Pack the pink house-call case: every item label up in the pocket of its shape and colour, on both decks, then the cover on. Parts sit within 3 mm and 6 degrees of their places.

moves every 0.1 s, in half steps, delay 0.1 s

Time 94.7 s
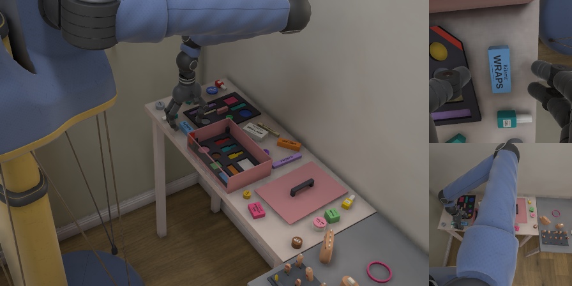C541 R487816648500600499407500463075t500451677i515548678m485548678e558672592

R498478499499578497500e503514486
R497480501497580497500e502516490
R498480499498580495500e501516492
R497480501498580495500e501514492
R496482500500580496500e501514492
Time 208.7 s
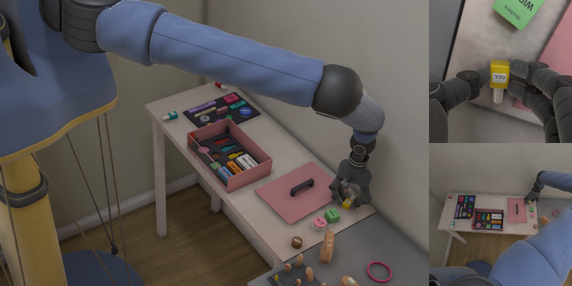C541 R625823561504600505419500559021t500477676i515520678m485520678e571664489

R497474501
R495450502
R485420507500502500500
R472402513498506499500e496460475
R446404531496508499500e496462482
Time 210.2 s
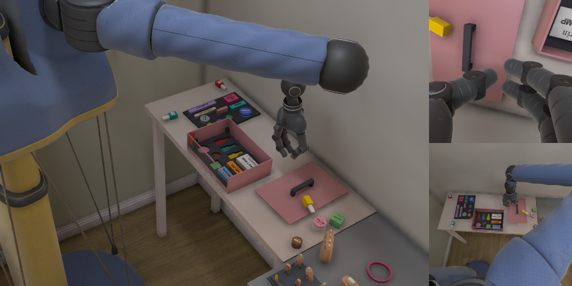C541 R576796588510600498431508572004t500485677i515512678m485511678e574654497

R498496499500500500500t500505500i500495500
Rt500505500
Rt500499500i500500499m500499500
R498480499500494500500t500495500i500504500m500504500
R500460494500486500500t500488500i500512500m500512500
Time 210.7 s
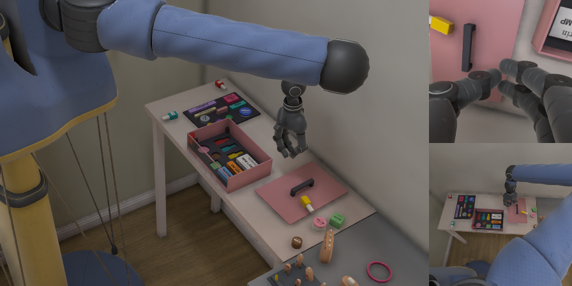C541 R576796588510600498430508571000t500489677i515508678m485507678e574654498

R511452466497468503500t500484500i500518501m500518500
R524456434496448505500t500487500i500515500m500516500
R532474418497436508500t500492500e477476417
R533494416495430507500i500504500
R531514422495428507500
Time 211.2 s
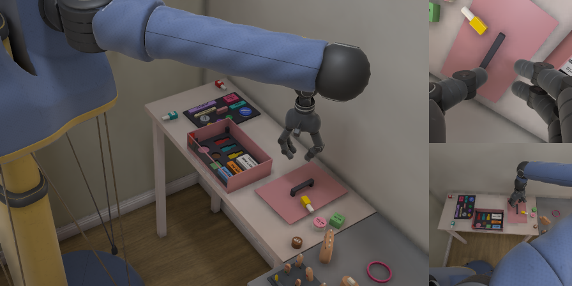C541 R584787571506600499404506528033t500471677i515527678m485527678e569647478

R527536431497428508500
R523556443498430506500
R515576461500436504500e500520500
R507580475501446503500e505526515
R502560490500466500500e503536510
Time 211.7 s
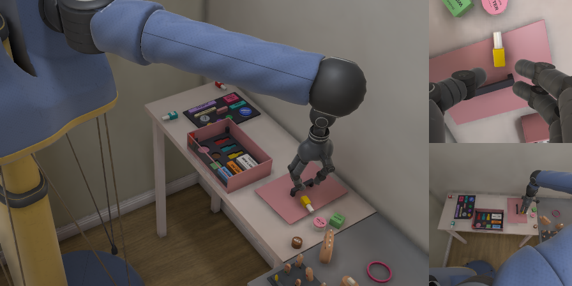C541 R590805558500600500406500466034t500471677i515527678m485527678e567652474

R498538495500484500500e499534502
R496514499500494500500
hold
hold
hold
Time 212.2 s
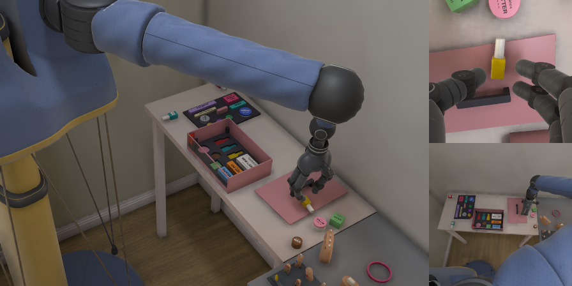C541 R590810557500600500409500459034t500471677i515527678m485527678e567656475

hold
hold
R500496500
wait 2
R497510501e497522497
R497526501501502498500e496536499
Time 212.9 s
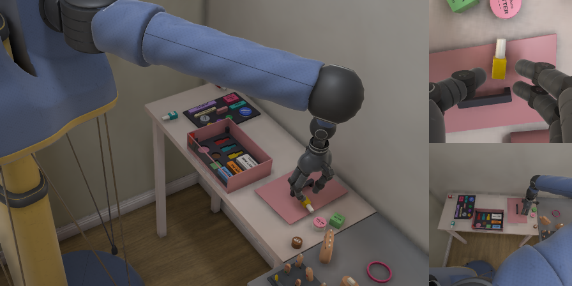C541 R590810557500600500409500459034t500471677i515527678m485527678e567658474

R496536499
R498536499
R498528499500502500500
R496516500
R492506499
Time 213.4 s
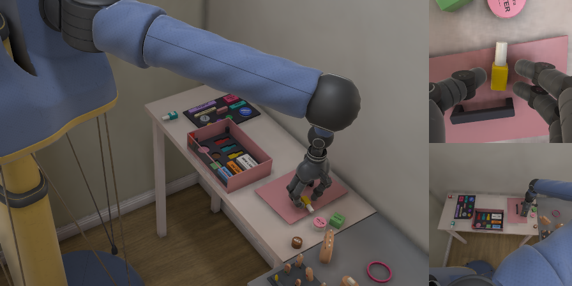C541 R590820557500600500408500461034t500471677i515527678m485527678e567663477

R489498496
R489492496
R489490496
R489490496
R489490496
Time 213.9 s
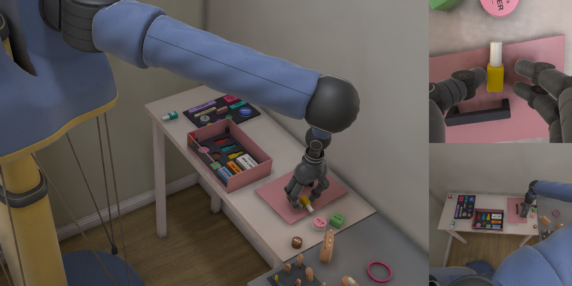C541 R588819556500600500408500461034t500471677i515527678m485527678e566663475

R489492496
R487492495
R486492497
R488494498
R492496499
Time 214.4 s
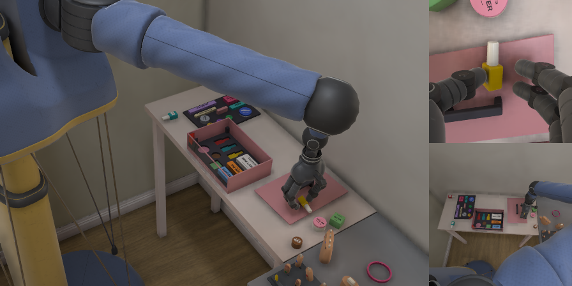C541 R585818555500600500408500461034t500471677i515527678m485527678e565662473

hold
hold
hold
hold
hold
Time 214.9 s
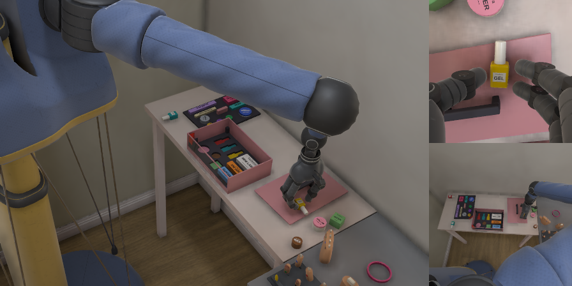C541 R585818555500600500408500461034t500471677i515527678m485527678e565662473

R497500503500498500500
R495506507
R495510507
R499508504
R500502500
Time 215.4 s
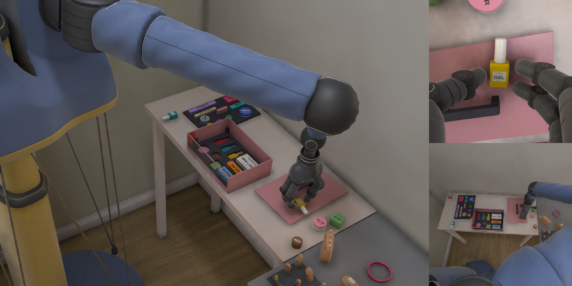C541 R584820556500600500408500460034t500471677i515527678m485527678e566663474

hold
hold
hold
Rt500504500i500496500m500495500
Rt500505500i500495500
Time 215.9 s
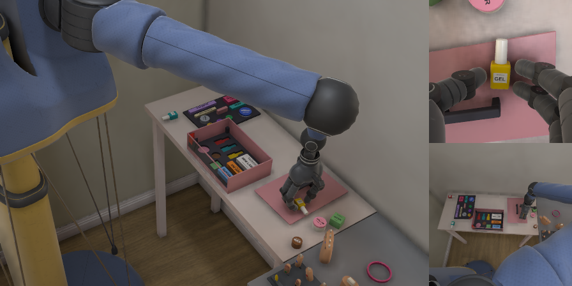C541 R585820556500600500408500460032t500472677i515526678m485526678e566664474

Rt500505500i500495500m500495500
Rt500505500i500495500m500494500
Rt500505500i500495500m500494500
Rt500501500i500499500m500499500
Rt500504498i500497498m500497498
Rt500508497i500495498m500494498
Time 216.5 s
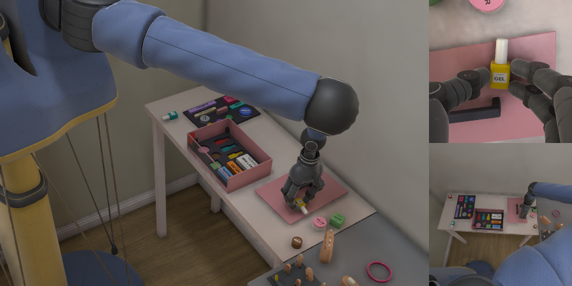C541 R585820556500600500408500460022t500476677i515521678m485521679e566663474

R497494501t500511496i500493497m500492497
R496476500500498500500
R495450502500494500500i500492498
R487422512499480497500m500492497e497464484
R473404526496466499500
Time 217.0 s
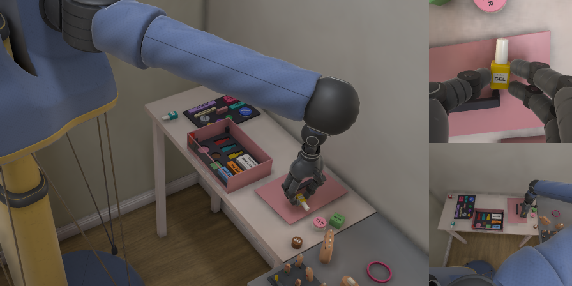C541 R584811557501600500412501453020t500478676i515521678m485521678e565659471

R452412550496454499500
R431438571494444500500
R420466585492436499500e533490585
R414486594492430499500e537492614
R413496592491428501500
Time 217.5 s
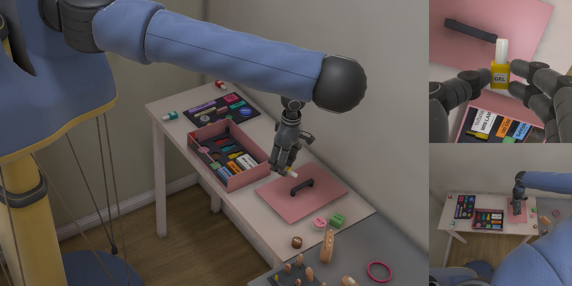C541 R566797576504600496450498413020t500478676i515521678m485520678e572653488

R414498590491430501500
R411498591490428503500
R412496589490430503500e517500640
R413500592492432504500
R417510587492436505500
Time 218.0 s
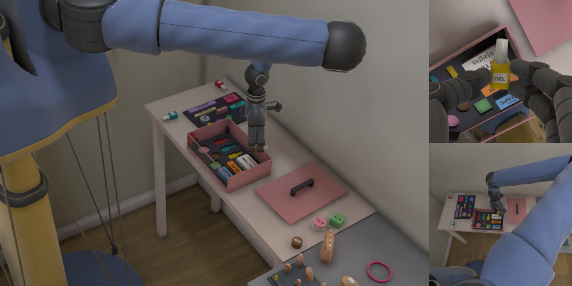C541 R545797598507599491509490401020t500478676i515520678m485520678e577654519

R425538577492442505500
R440568559492452504500e483546615
R464576534495464502500
R484566515497476501500
R496548501
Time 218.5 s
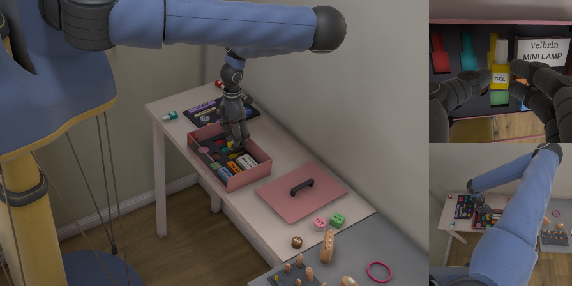C541 R529814615509599487555484418020t500478676i515520678m485520678e573666555

R499530497
R498512499
hold
hold
R499500504
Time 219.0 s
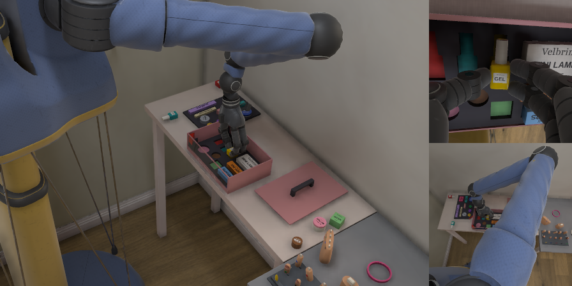C541 R529818614509599487555485418020t500478676i515520678m485520678e573669555

R500502504500498500500
R499504502
R498504499
R498504499
R497502501
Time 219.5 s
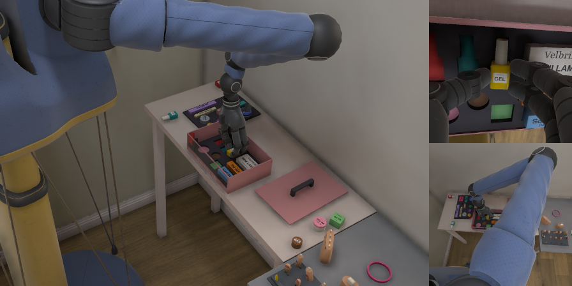C541 R530820615508599487556485419020t500478676i515520678m485520678e572670555

hold
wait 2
Rt500505499i500496499m500496499
Rt500501500i500499500m500499500
Rt500499500i500501500m500502500
Rt500497500i500503500m500503500
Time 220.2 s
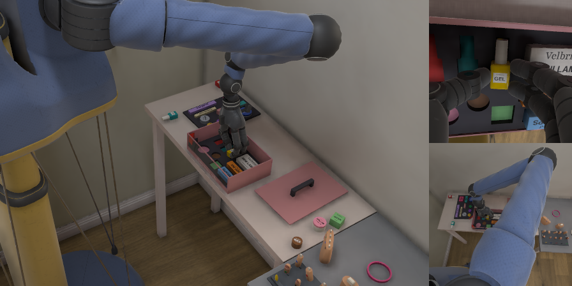C541 R530820615508599487556485419022t500477677i515521678m485521678e572670555

Rt500496500i500504500m500504500
hold
hold
hold
R497488501t500499499
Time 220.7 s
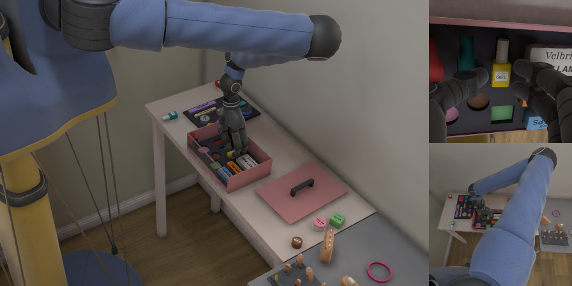C541 R530820615508599487556485419030t500473677i515525679m485525678e572670555

R497470501
R498456499
R496450499
R496460499t500500501
R498480499
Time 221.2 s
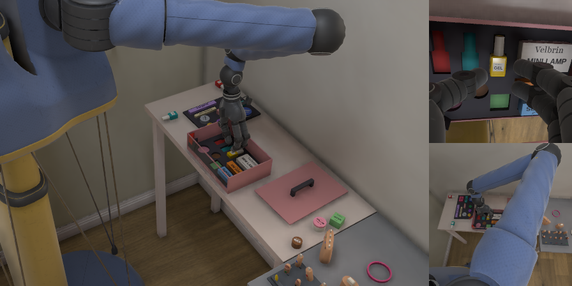C541 R530810615509599488556485419031t500472676i515525679m485525678e574664553

hold
hold
R497498501
hold
R496488500t500499500i500502500m500501500
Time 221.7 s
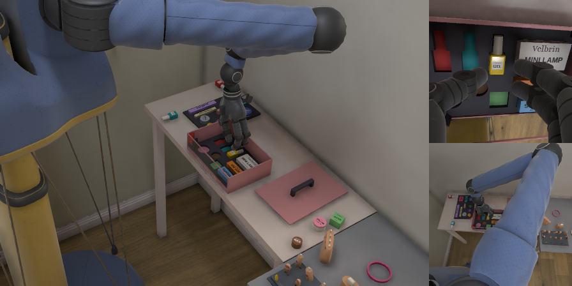C541 R530810615509599487556485419031t500472677i515525679m485525678e574664553

R495470502e503478497
R482454515502500501500e502468507
R462446535502502501500e497476526
R439458554504502501500e490488550
R422478572e481508576
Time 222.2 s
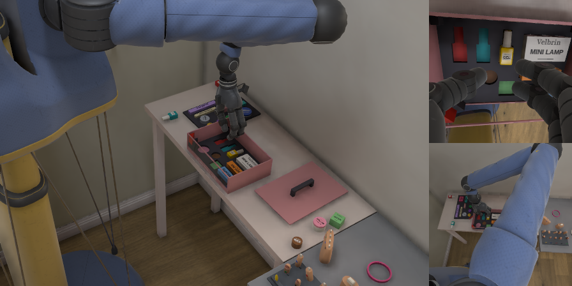C541 R522799622508599490555487418033t500471677i515527679m485526678e573657560

R413494579503500503500e473522586
R410498582505502504500e471518583
R412498578507502505500
R412496578507502505500
R412498576508502503500
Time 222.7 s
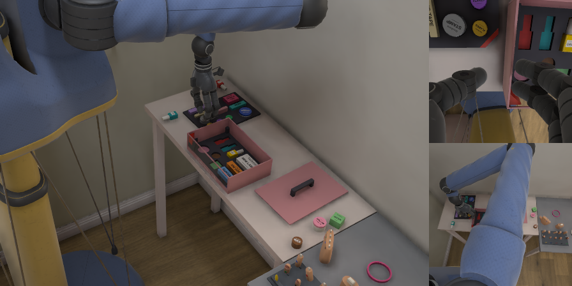C541 R498799644504600494555492417033t500471677i515527679m485526678e564663584

R411498580508502503500
R413504579505502504500
R413510579505500504500e452526574
R427528565506500502500e454532562
R447554545506502502500
